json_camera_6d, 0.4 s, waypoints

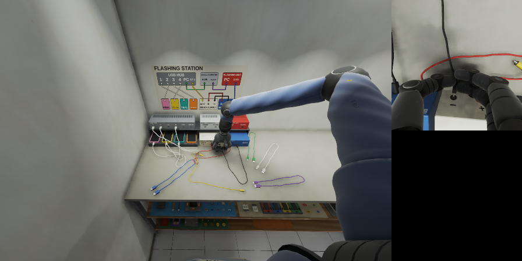R 182 141 969, 0 71 70, -100 3 -3, 0, tips 0 -13 159, 15 4 160, -15 10 161. Base. Camera 759, 0 -76 -65
{"arm": {"position": [0.182, 0.141, 0.969], "rotation": [0.047, 0.704, -0.709, -0.999, 0.035, -0.032], "gripper": 0.000, "thumb": [0.000, -0.013, 0.159], "index": [0.015, 0.004, 0.160], "middle": [-0.015, 0.010, 0.161]}, "base": [0.000, 0.000, 0.000]}

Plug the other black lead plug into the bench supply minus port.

{"arm": {"position": [0.181, 0.140, 0.975], "rotation": [0.047, 0.704, -0.709, -0.999, 0.035, -0.031], "gripper": 0.000, "thumb": [0.000, -0.009, 0.157], "index": [0.015, 0.002, 0.158], "middle": [-0.015, 0.006, 0.159]}, "base": [0.000, 0.000, 0.001]}
